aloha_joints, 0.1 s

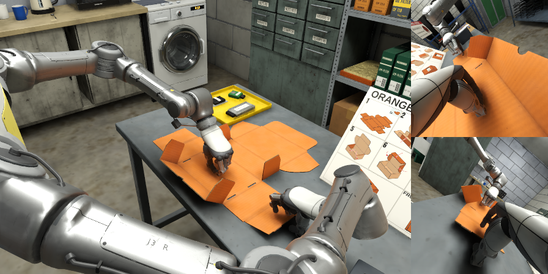R joints 51 58 -53 74 135 -71 -86, 629 -274 14, -3 37 -93, -8 93 37, 27, tips 15 21 122, 17 81 123, 7 47 80, -11 43 71. L joints 69 41 -80 101 85 -41 -15, 602 -8 1, 0 0 -100, -8 100 0, 0, tips 19 -42 118, 21 -51 119, 8 -48 68, -12 -46 60. Torso joints 670. Base. Camera 155 -675 667, 44 71 -55, 84 -54 -3
[1.211, 0.710, -1.401, 1.764, 1.490, -0.724, -0.269, 0.00, 0.019, -0.042, 0.118, 0.021, -0.051, 0.119, 0.008, -0.048, 0.068, -0.012, -0.046, 0.060, 0.896, 1.013, -0.926, 1.295, 2.355, -1.242, -1.499, 0.26, 0.015, 0.021, 0.122, 0.017, 0.081, 0.123, 0.007, 0.047, 0.080, -0.011, 0.043, 0.071, 0.670, 0.000, 0.000, 0.000]

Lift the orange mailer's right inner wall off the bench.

[1.198, 0.705, -1.409, 1.756, 1.480, -0.715, -0.275, 0.00, 0.020, -0.057, 0.115, 0.024, -0.040, 0.113, 0.007, -0.048, 0.068, -0.011, -0.046, 0.060, 0.877, 0.993, -0.890, 1.277, 2.400, -1.257, -1.518, 0.26, 0.015, 0.020, 0.122, 0.017, 0.081, 0.123, 0.007, 0.047, 0.080, -0.011, 0.044, 0.071, 0.670, 0.000, 0.000, 0.000]
